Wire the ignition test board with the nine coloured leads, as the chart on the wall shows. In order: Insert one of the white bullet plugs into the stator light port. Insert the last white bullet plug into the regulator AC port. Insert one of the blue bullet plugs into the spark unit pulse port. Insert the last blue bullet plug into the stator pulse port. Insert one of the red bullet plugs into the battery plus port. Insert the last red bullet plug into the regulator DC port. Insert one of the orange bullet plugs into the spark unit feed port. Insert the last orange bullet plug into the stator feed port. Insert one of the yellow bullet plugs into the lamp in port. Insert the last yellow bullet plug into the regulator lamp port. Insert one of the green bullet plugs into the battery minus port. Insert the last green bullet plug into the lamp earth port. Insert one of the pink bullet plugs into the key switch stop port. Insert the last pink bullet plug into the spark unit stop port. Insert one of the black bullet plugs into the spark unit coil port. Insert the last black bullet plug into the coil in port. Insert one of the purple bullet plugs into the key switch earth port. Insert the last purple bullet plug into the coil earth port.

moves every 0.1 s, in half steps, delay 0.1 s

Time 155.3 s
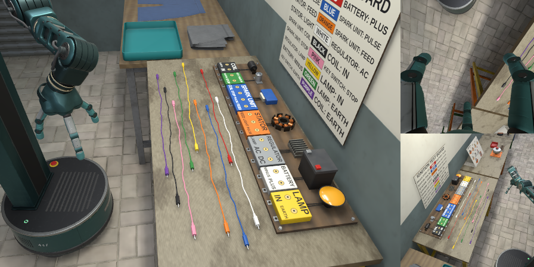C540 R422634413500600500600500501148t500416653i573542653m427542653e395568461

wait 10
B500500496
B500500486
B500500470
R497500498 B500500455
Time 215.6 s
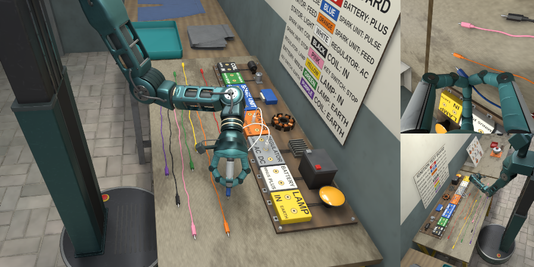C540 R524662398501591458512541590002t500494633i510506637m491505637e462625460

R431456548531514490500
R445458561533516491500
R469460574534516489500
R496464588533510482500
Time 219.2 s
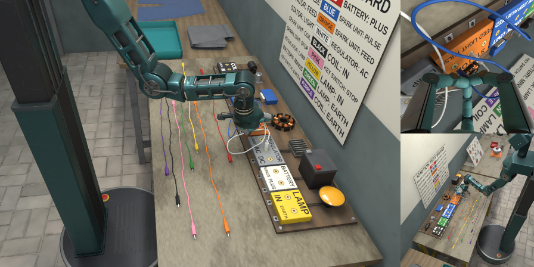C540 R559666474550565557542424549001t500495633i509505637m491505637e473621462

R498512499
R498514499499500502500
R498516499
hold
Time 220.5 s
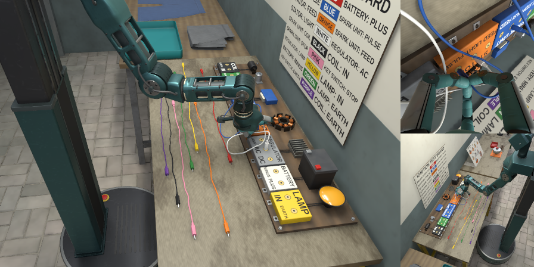C540 R559669474550565557542424550001t500495633i510506637m491505637e473621462

R496524500
R497520501
R500508500
R502502501500500500500
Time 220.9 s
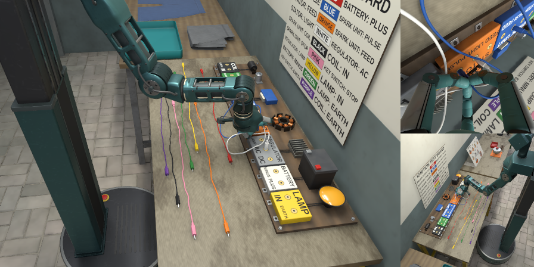C540 R559670474550566557542425550001t500495633i510506637m491505637e473621462

R502502501501500498500t500508495m519489484
hold
hold
hold
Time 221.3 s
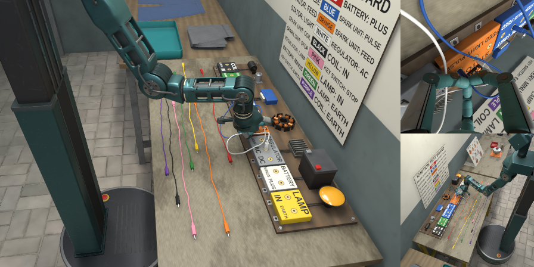C540 R559670474550565557542424550001t500495633i509505637m491505638e473621462

Rt500503497i488493488m513493488
Rt500493501i499499495m501499495
Rt500486504i507504499m493504499
Rt500485505i508505500m491505500
Rt500487504i508505501m491505501
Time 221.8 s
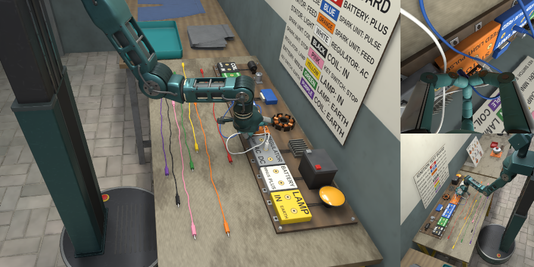C540 R559670474550565557542424550011t500487634i512507635m489507635e473621462

Rt500490503i504502501m496503501
Rt500491502
R496502495i499500500
R483488481499500502500
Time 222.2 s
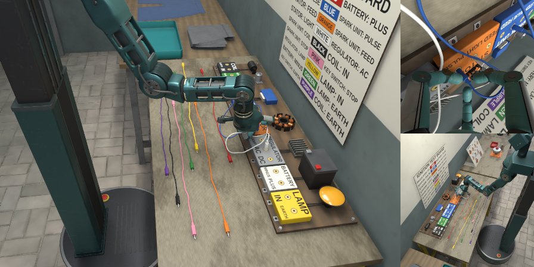C540 R559669474550565557541424550024t500481635i518510637m482510637e473621463

R469472469494498503500
R469464469485492505500
R474464476475488507500t500501499m501499499
R480468482470484508500t500506498i497498498m504498498
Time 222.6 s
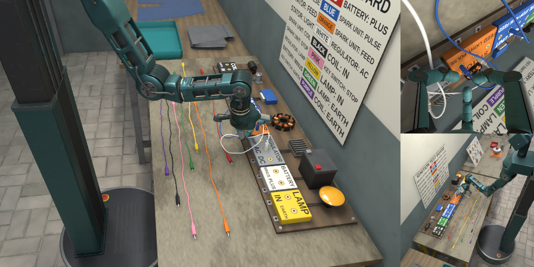C540 R554664469547570554542429557028t500474638i517510636m482510637e471622462

R482474487467484509500t500508496i494496496m507496496
R484476488467482506500t500501500i499500500m501500500
R482476487467482502500t500501501i502501502m497502502
R481478489468482500500
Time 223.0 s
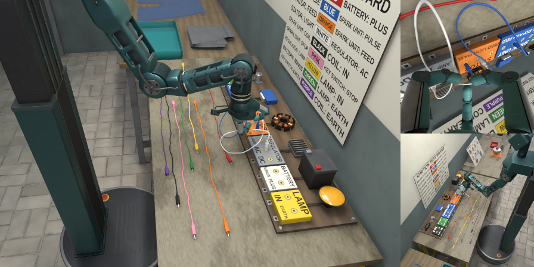C540 R550659465537583541537447576018t500480635i514508635m486508635e472621465

R480480491466482499500
R480482491465480501500i501501500
R480484491467482502500
R480490491467484506500
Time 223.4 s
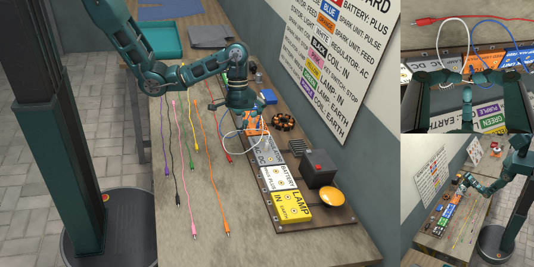C540 R546655463533591524525467591023t500480637i517510636m483510637e470622469

R478494490467486509500
R476500489467488513500
R476504489468490516500
R478512490467492518500
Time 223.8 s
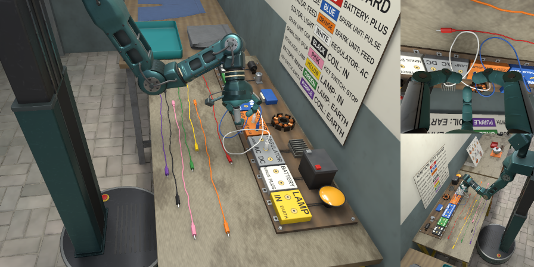C540 R541654460525597505518490598023t500480637i517510636m483510637e469623472

R480516491467492518500
R480520491468492516500
R480522491467490513500
R482526492467488513500
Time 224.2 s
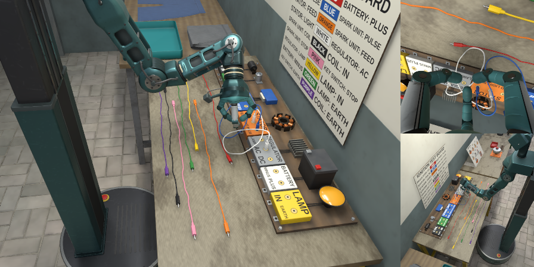C540 R536657457513598484512515598023t500480637i517510636m483510637e468624476

R484528491466484511500
R486532492467484509500
R488534493467484509500
R491534492467484509500
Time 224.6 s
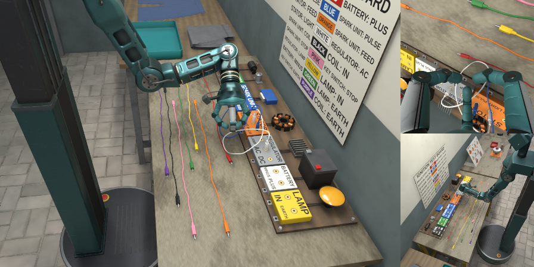C540 R533663455509592462500538592023t500480637i517510636m483510637e464625478

R493536492470484508500
R495542488478488506500
R498544487486494504500
R498530492
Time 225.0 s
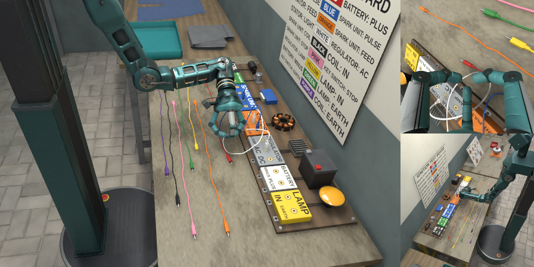C540 R531671452508584446489554583023t500480637i517510636m483510637e462626479

R499512497497498501500
hold
hold
R500514488501492498500
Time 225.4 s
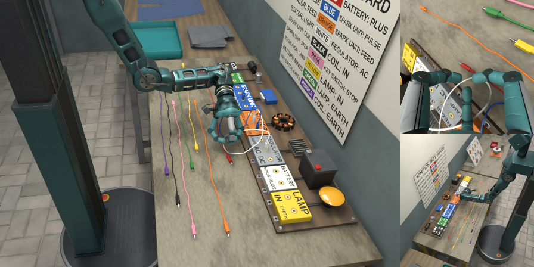C540 R531673451508583444487556582023t500480637i517510636m483510637e462626479

R499530477501482498500
R498540471500478500500
R499540477500480500500
R500536484501486498500
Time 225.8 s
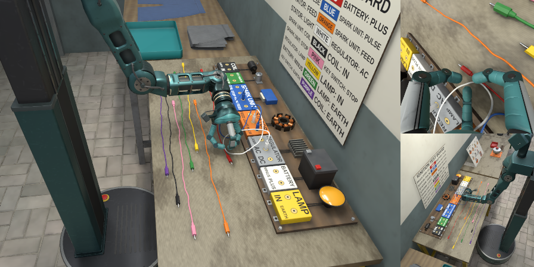C540 R532679447515583446478556580023t500480637i517510636m483510637e456628476

R500530491
R502516497
hold
Rt500505500i496498501m503498501
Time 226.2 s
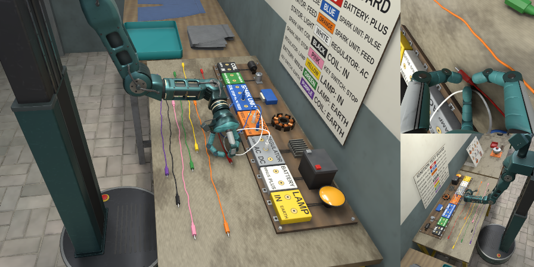C540 R532683446518583447475556579022t500480637i517510636m484509635e455628476

hold
Rt500505500i496498500m503498501
Rt500504500i496497500m503498501
Rt500504500i496498500m503498501
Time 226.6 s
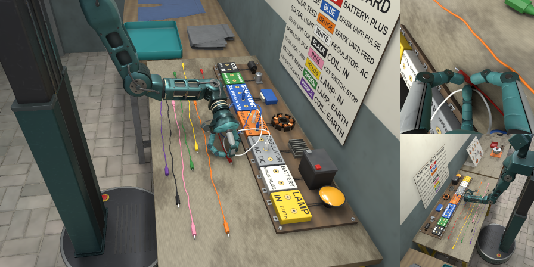C540 R532684446518583447475556579013t500486637i513508636m487508636e455628476

Rt500504500i496498500m503498501
Rt500499500i500500499m503498501
Rm504498501
Rt500502499i496497497m503498498
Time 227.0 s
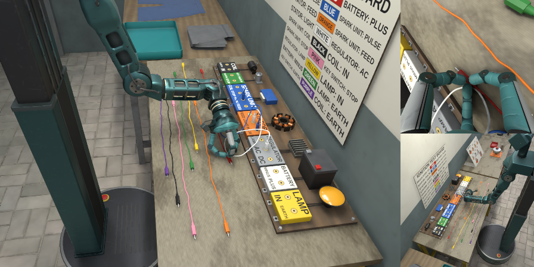C540 R532684446518583447475556579008t500488636i511507637m490506637e455628476

R498506499t500505497i494496496m504498496
R498502499i493496496m504497495
R498492499i492495495m505497495
R499482497t500503499m506496495
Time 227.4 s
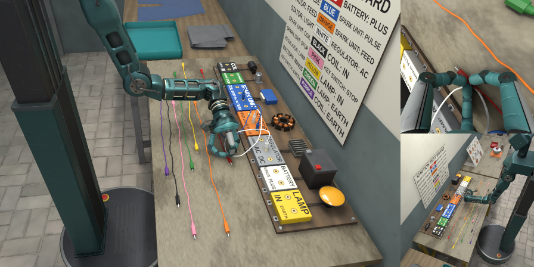C540 R532684446518583447475556579006t500491634i511506637m490506636e455628476

R501474498t500503499i491495494m507496495
R500470500m508495494
R499466502t500504498i490494492
R499474502t500503499i490494493m510494493
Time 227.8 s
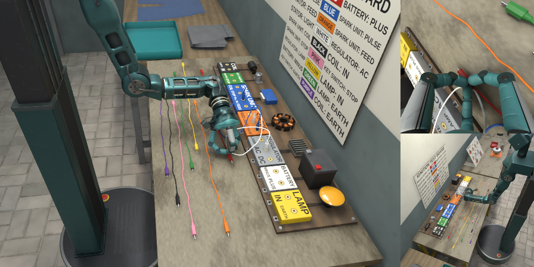C540 R532678445518583447475556579003t500493633i510506636m491505636e454628475

R500486500t500503498i489494492m510494492
Rt500504498i489493491m511494491
Ri488493491m512493491
Rt500505498i487493490m513493490
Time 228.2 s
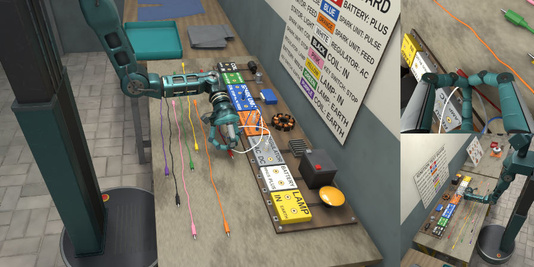C540 R532676446518583447475556579002t500494633i509505636m491505636e453629475

R501488498503504499500t500505497i486492489m513492489
R501468494509510496500t500506497i486492488m514492488
R503452486517516491500t500507496i485491487m515491487
R504448477521520487500
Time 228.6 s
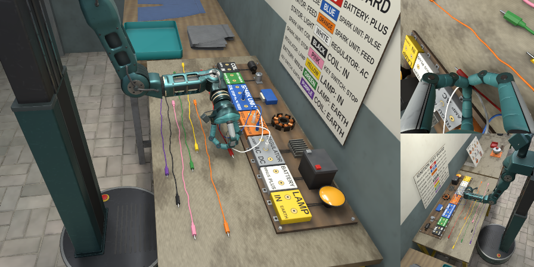C540 R532672445517585450480553582002t500494633i509505637m491505637e454628475

R504450468525524484500i483490486m516491486
R505454464525526484500t500508495i483490485m517490485
R505458459525526484500
R506462457525526484500i482490484m518490484
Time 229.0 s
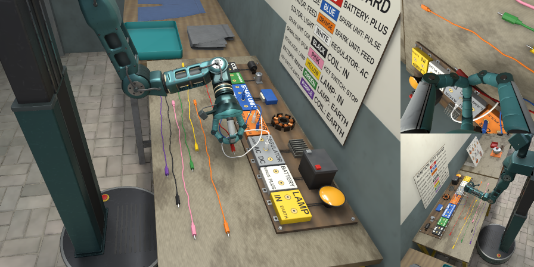C540 R533662439519591462500539592001t500495633i509505637m491505637e457628472

R506466457525526484500
R506470457525526484500
R507472456528526484500t500509494
R507474456527526485500
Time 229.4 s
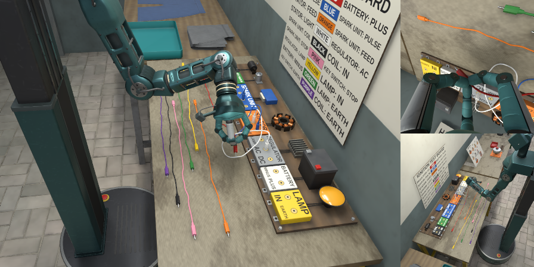C540 R534655430524594475521520596001t500495633i509505637m491505637e462626467

R507476456525526484500
R505478455525526484500
R505480455525526484500
R506480453525526484500
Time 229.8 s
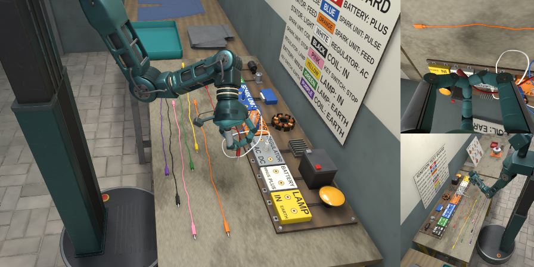C540 R536651421532594488539499592000t500495634i509505637m491505637e467623460

R508484454525526484500
R513488457528526484500
R522492462526526483500
R530496468525526484500
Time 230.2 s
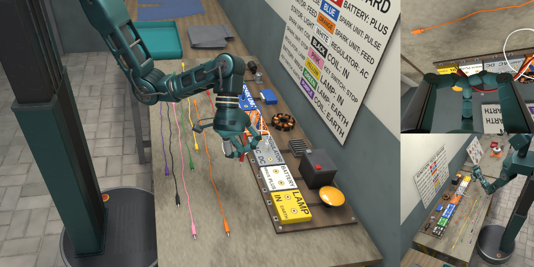C540 R538648413541591499554476581000t500495634i509505637m491505637e471620452

R538498478525526484500
R545502486526524483500m518489484
R548506493526524483500
R548510500528526484500
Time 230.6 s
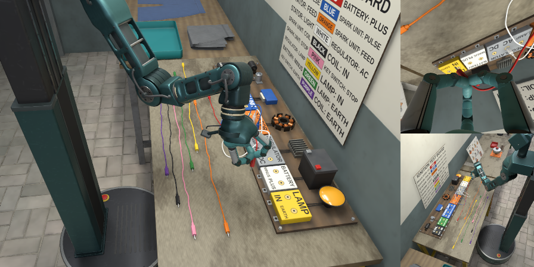C540 R547648409552585507563456564000t500495634i509505637m491505637e475616446

R548512504527526485500
R547516506525526484500i481489483
R546520508526526483500
R546526508526526483500
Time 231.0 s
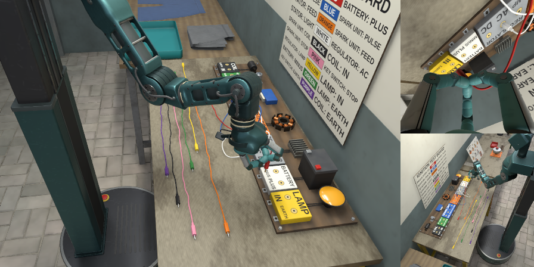C540 R557650409563577511567439542000t500495634i509505638m491505637e478613443

R543532509526524483500
R537538507525524484500
R532544504521520487500
R528552504515516490500
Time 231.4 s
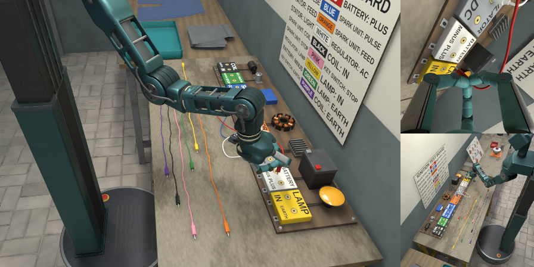C540 R566657411573567512565426518000t500495634i509505638m491505638e479612442

R520544505508508493500
R510524503504504498500
hold
hold
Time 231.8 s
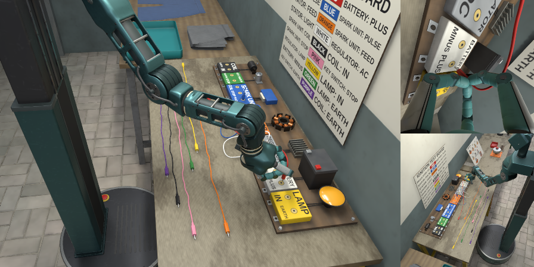C540 R569664411577563512562423510000t500495634i509505638m491505638e480611441

hold
hold
R497502501
R497504501501500498500
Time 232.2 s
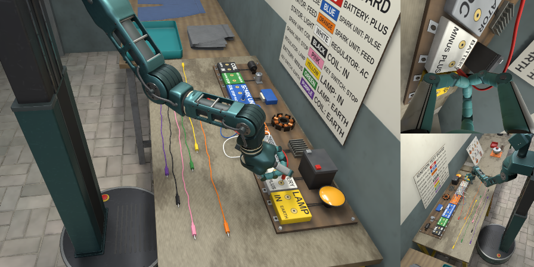C540 R569664412576563512563423510000t500495634i509505638m491505638e480611441

R497506501
R498508499
R500510500
R500510500
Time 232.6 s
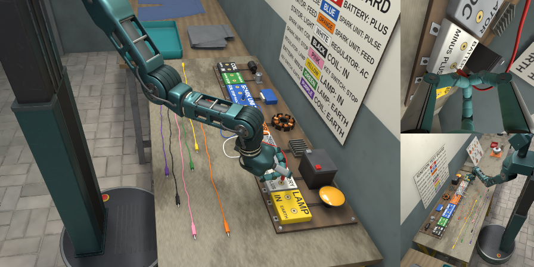C540 R569666412577563512562422510000t500495634i509505638m491505638e480611441

R500510500
R497512501501500503500
R497514501
R497516501
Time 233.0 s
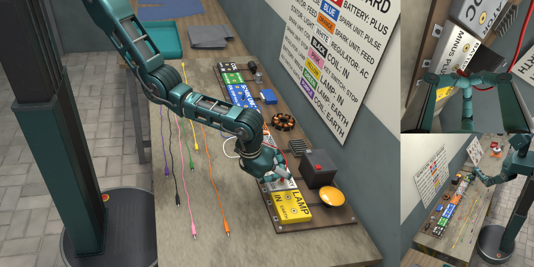C540 R569667411577563512562422510000t500495634i509505638m491505638e480611441

hold
R499510502
hold
hold
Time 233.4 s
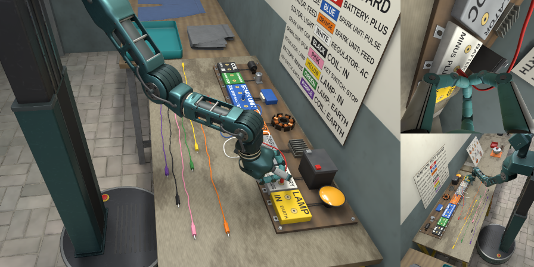C540 R569668412577563512562422510001t500495634i509505638m491505638e480611441

hold
R497512501
R497518501501500503500
R495524501500500504500
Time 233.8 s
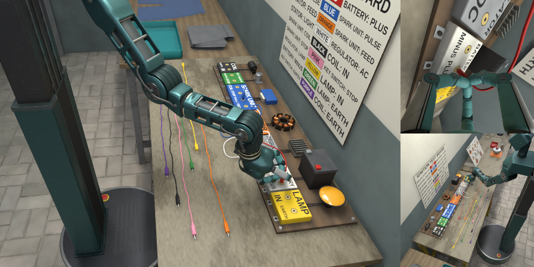C540 R569668411577563512562422510001t500495633i509505638m491505638e480610441

R494528503501500507500
hold
hold
R499510502500500500500
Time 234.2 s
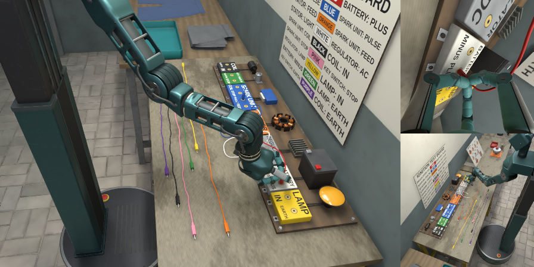C540 R569669412576564512563423510001t500495633i509505638m491505638e481610441

R502502501501500498500
R502500501501500498500
hold
hold
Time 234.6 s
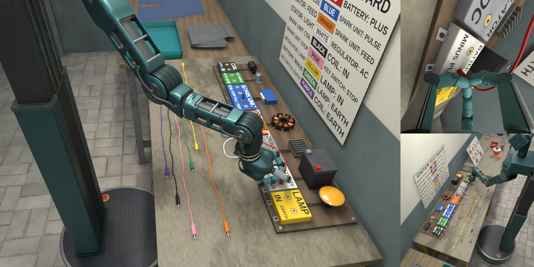C540 R569669412577563512562422509000t500495633i509505638m491505638e480611441

hold
Rt500503497i487493488m513493488
Rt500493501i499499495m501499495
Rt500486504i507504498m493504498
Rt500486504i509505499m491505499
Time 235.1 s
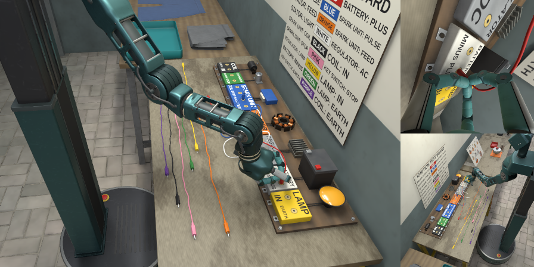C540 R569670412577563512562422509003t500492633i509505637m490505636e480611441

Rt500488504i509505501m491505501
Rt500495501i504502501m496502501
Rt500496500
R496502500
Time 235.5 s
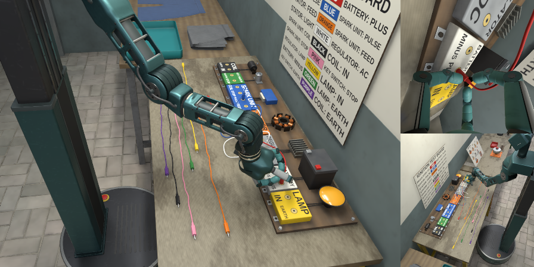C540 R569669412577563512562422510023t500482636i518510637m482510636e480611441

R484490500t500496501
R468474500502502501500
R456452509506506506500t500499501
R449438524510512510500t500501500
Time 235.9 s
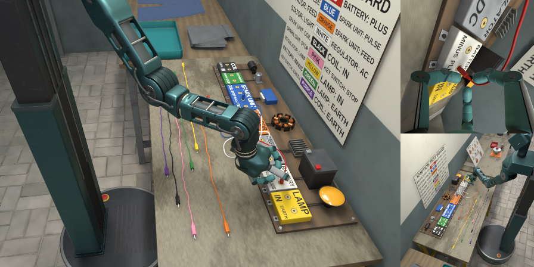C540 R563664412576564512564423507025t500478637i517510637m482510636e475615443

R453432547513518510500t500502500
R460436567515524506500
R466450584516528496500
R471466592519530488500
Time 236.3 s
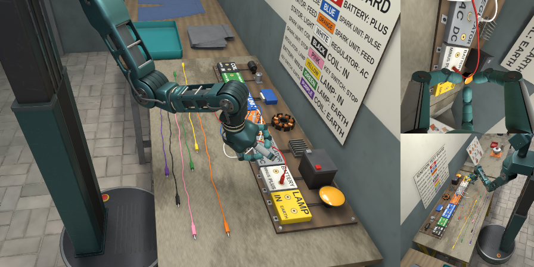C540 R555651424575566506566426489024t500480637i517510637m482510636e468621450

R468482592520530489500
R468490588523530492500
R470500582527528497500
R473504575530528501500
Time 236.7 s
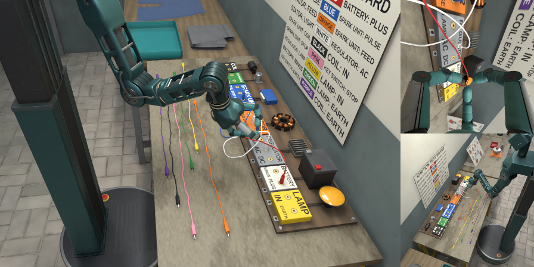C540 R548649442579561498557426464024t500480637i517510637m482510636e457627460

R476506569532526504500
R478504566533524507500
R479504562533522510500
R481504558533520512500
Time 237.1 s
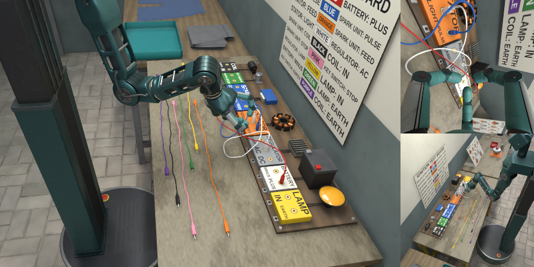C540 R543650456576565498551439439024t500480637i517510637m482510636e452629464

R482504556532518513500
R481504554532518516500
R482504552531516518500
R482502552532516521500
